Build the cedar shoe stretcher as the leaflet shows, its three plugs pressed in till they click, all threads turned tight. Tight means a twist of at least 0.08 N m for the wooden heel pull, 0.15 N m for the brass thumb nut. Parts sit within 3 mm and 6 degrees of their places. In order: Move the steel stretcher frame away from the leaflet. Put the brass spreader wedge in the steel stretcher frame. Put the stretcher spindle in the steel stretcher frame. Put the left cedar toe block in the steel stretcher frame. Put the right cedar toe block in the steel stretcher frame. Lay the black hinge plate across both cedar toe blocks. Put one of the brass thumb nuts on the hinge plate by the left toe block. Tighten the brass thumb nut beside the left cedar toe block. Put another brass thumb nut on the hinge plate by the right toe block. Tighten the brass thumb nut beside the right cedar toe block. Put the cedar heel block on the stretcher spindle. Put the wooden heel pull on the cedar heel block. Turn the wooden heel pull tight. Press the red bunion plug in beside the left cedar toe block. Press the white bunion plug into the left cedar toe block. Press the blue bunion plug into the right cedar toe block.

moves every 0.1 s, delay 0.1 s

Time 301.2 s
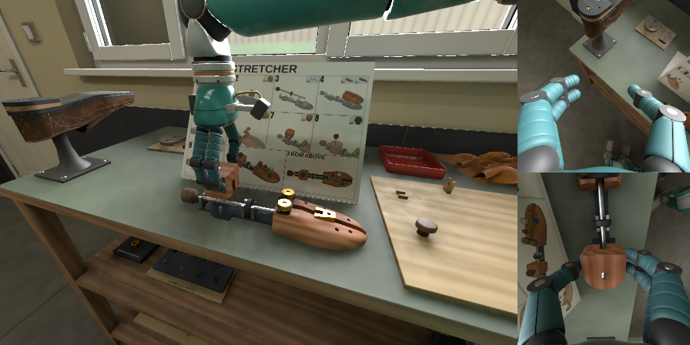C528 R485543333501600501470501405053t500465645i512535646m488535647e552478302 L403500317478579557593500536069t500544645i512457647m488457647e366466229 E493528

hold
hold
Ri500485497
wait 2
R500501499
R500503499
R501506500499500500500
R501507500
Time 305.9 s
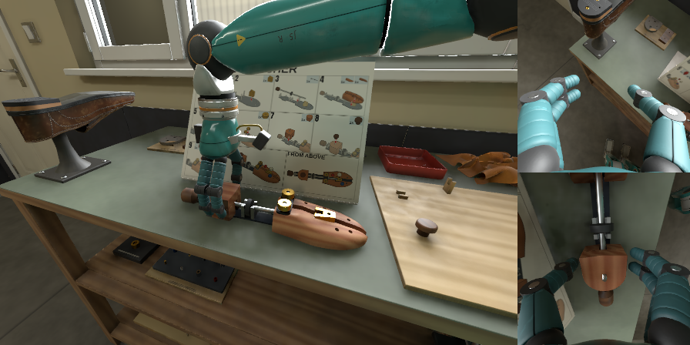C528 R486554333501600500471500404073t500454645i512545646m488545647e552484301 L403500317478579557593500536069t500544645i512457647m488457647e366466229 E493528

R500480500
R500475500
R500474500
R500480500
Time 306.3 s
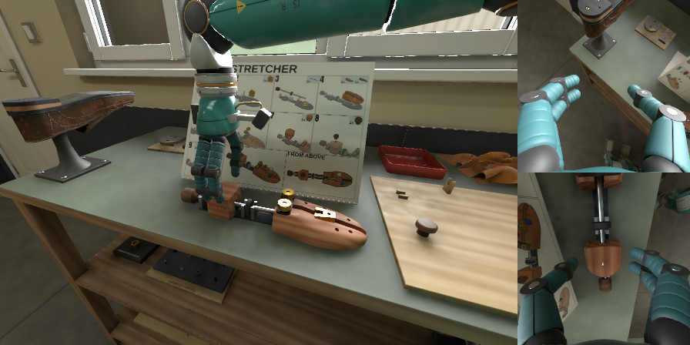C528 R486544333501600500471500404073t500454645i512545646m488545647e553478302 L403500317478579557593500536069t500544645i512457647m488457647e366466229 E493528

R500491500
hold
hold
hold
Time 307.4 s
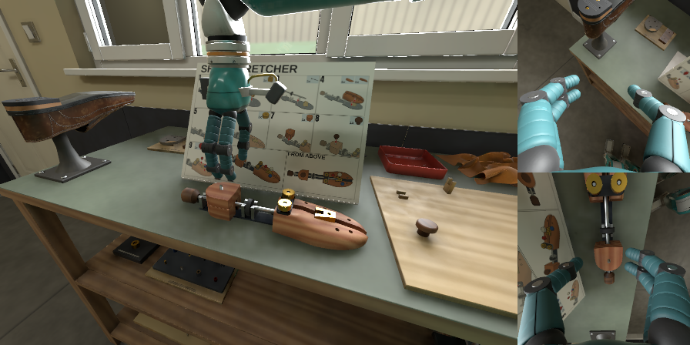C528 R494536334496600507469506405053t500464645i512535646m488535647e566474303 L403500317478579557593500536069t500544645i512457647m488457647e366466229 E493528

R547491501520503510500t500508499i500494499m500494499
R547493498521503509500t500502500i500498500m500497500
R548496496521503507500t500505499i500496499m500495499
R550497494519504505500t500515496i500488498m500487497
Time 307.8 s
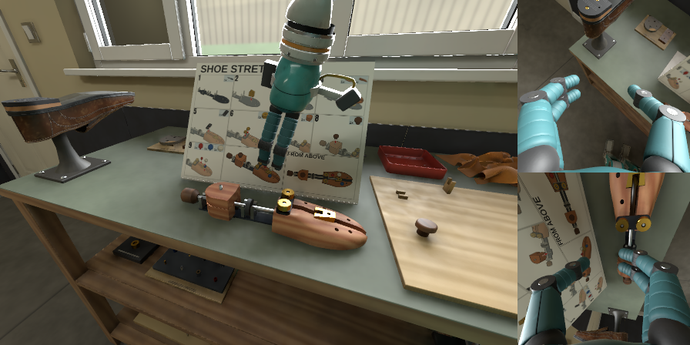C528 R514532334484591539463531412041t500471645i512529646m488528646e596473295 L403500317478579557593500536069t500544645i512457647m488457647e366466229 E493528

R554499492513504502500t500503500i500498500m500497500
R556500489506504498500t500496501i500501501m500502501e545489469
R552501488495504495500e531482475
R547502488484504493500e520480482
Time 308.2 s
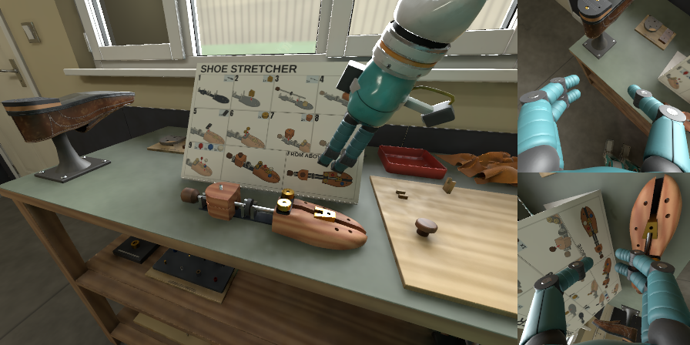C528 R538532330488587547458539418035t500473645i512526646m488525646e616468282 L403500317478579557593500536069t500544645i512457647m488457647e365466229 E493528

R542504488478504492500
R539505486476503494500
R540508483476503496500
R539512482478503497500
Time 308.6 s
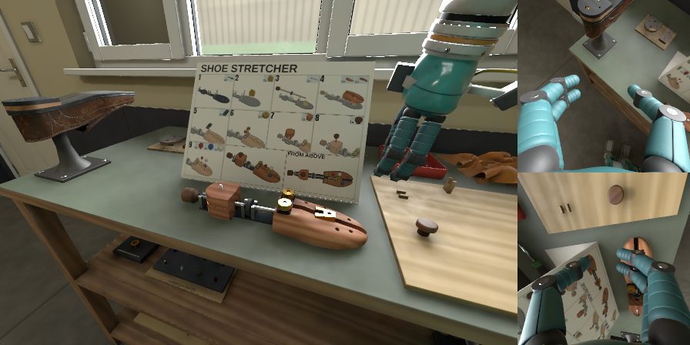C528 R554534324497598520456517412037t500472645i512526646m488526647e620463278 L403500317478579557593500536069t500544645i512457647m488457647e366466229 E493528

R533516483484503499500
R525518485491503500500
R515518490
R507515495499500499500
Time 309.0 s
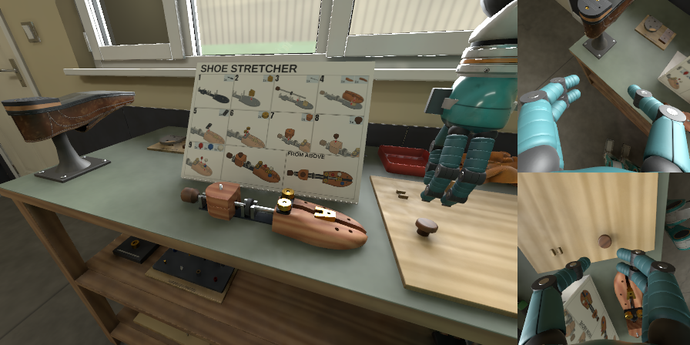C528 R568542316499600500452500412037t500472645i512526646m488526647e625464272 L403500317478579557593500536069t500544645i512457647m488457647e366466229 E493528

R502508499
R500503500
hold
hold
hold
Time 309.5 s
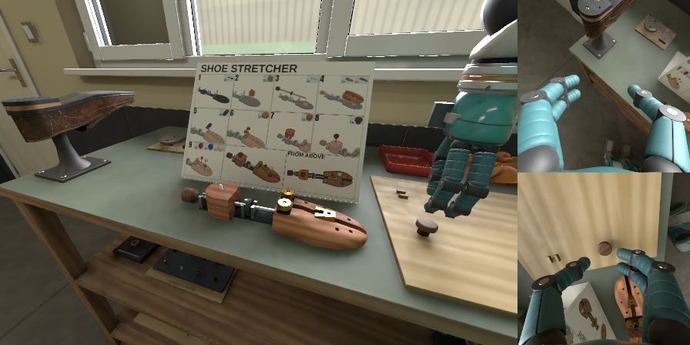C528 R569544316500600500453500412037t500472645i512526646m488526647e625465272 L403500317478579557593500536069t500544645i512457647m488457647e366466229 E493528

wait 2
R500503500
R500507500
R501511499
R501513499
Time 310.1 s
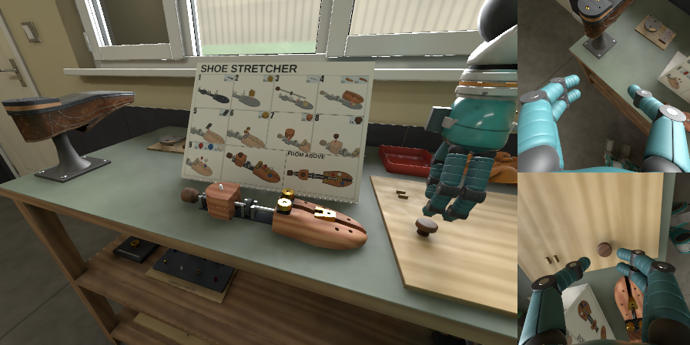C528 R569547316500600500453500412037t500472645i512526646m488526647e625466272 L403500317478579557593500536069t500544645i512457647m488457647e366466229 E493528

R501515499
R500515500
R500512500
R500510500
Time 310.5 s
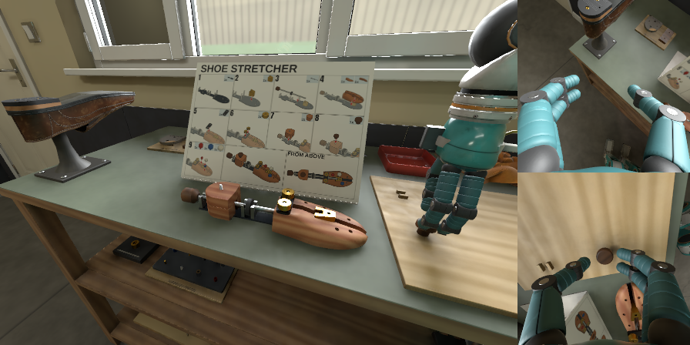C528 R569553315500600500453500412037t500472645i512526646m488526647e624469273 L403500317478579557593500536069t500544645i512457647m488457647e366466229 E493528

R500507500
R500504500
hold
hold
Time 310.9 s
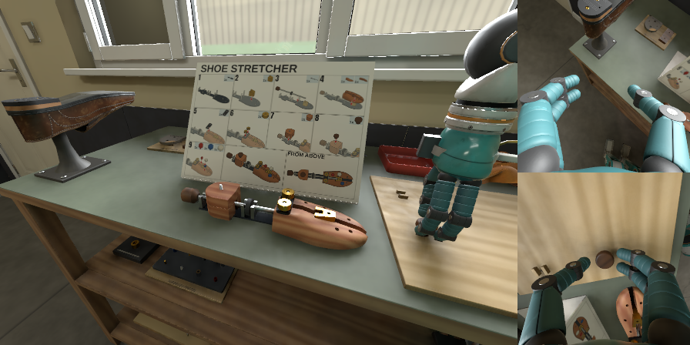C528 R569555315500600500453500412037t500472645i512526646m488526647e624470273 L403500317478579557593500536069t500544645i512457647m488457647e366466229 E493528

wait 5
R501500500
hold
hold
Rt500503501i500496500m500496500
Rt500504501m500495500
Ri500495500m500495500
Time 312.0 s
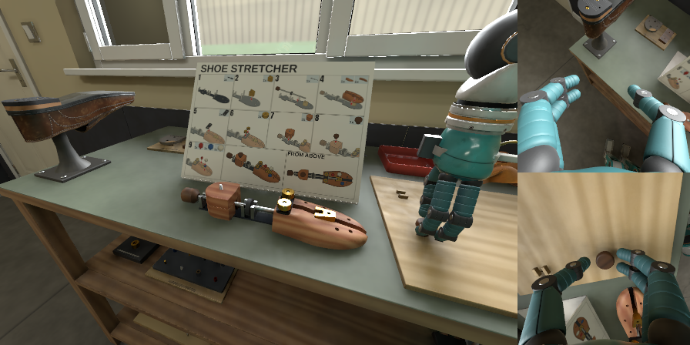C528 R569555315500600500453500412035t500473645i512525646m488525647e624470273 L403500317478579557593500536069t500544645i512457647m488457647e366466229 E493528

Rt500505500i500495500m500495500
Rt500506500i500496500m500495500
Rt500506500i500495500m500495500
Rt500506500i500495500m500495500
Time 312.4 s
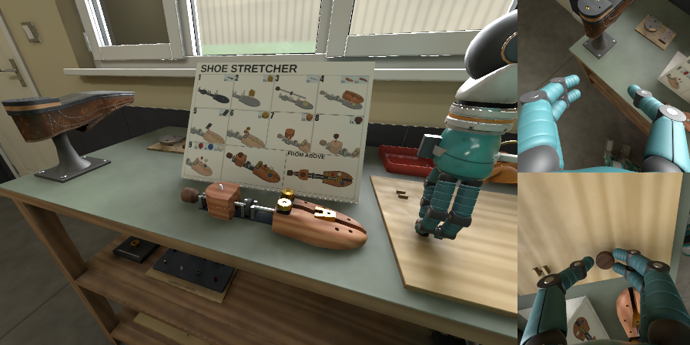C528 R569555315500600500453500412023t500479646i512520646m488519647e624470273 L403500317478579557593500536069t500544645i512457647m488457647e366466229 E493528

Rt500503500m500498500
Rt500502499i500499500
Rt500506498i500497499m500496499
Rt500510496i500494498m500493497
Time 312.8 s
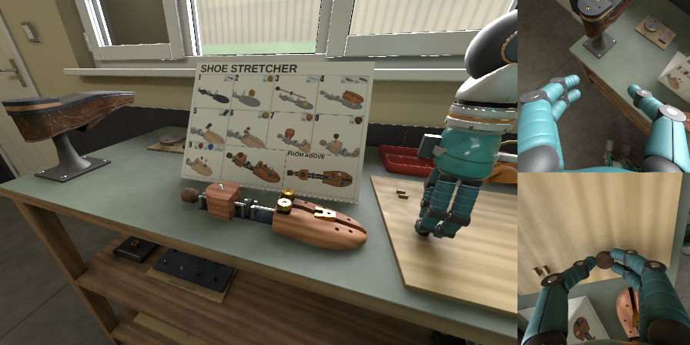C528 R569555315500600500453500412019t500481646i512517647m488518647e624470273 L403500317478579557593500536069t500544645i512457647m488457647e366466229 E493528

Rt500512495i500492497m500491496
Rm500491497
Rt500511496i500491497m500491497
hold
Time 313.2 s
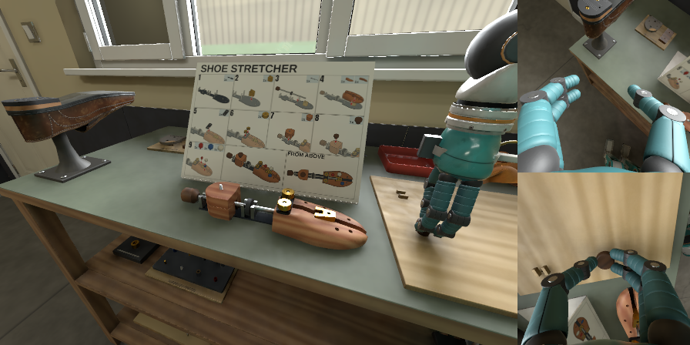C528 R569555315500600500453500412017t500483645i512517646m488517646e624470273 L403500317478579557593500536069t500544645i512457647m488457647e366466229 E493528

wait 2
R500498499
R500495499
R500492500e500492499
R500490501
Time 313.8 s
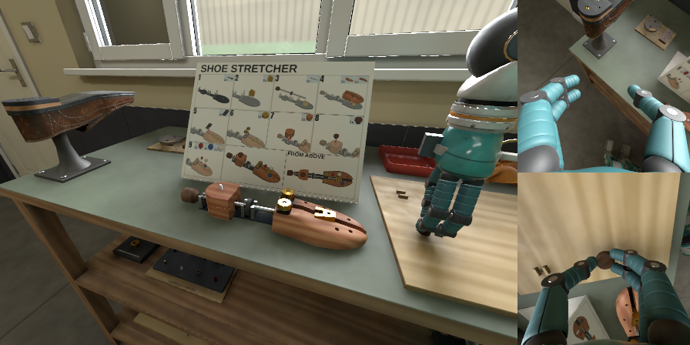C528 R569554315500600500453500412017t500483645i512517646m488517646e625469273 L403500317478579557593500536069t500544645i512457647m488457647e366465229 E493528

R500487501
R500487499
R499485500
R500487500
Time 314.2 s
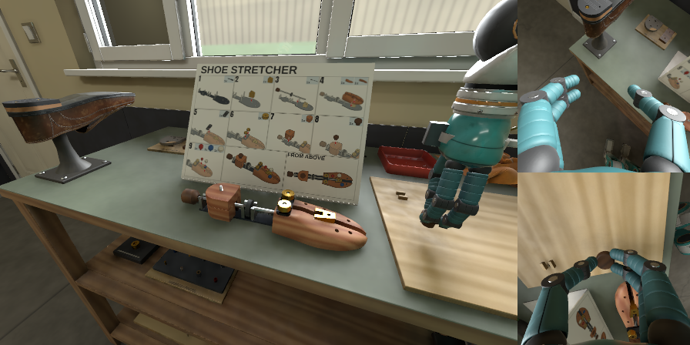C527 R567545314500600500453500412017t500483645i512517646m488517646e623463270 L401498316478579557593500536069t500544645i512457647m488457647e363463228 E493528

R500492500
R500497500
hold
hold
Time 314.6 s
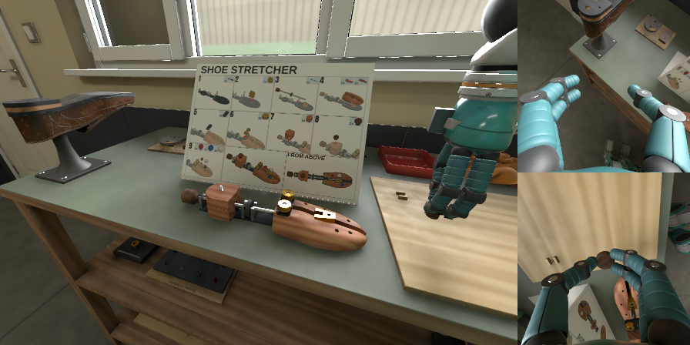C527 R567543314500600500452500412017t500483645i512517646m488517646e623462270 L401497316478579557593500536069t500544645i512457647m488457647e363463228 E493528

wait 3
R497490502500498500500
R493480505501494500500
R490480507502486500500
R489486507502478500500
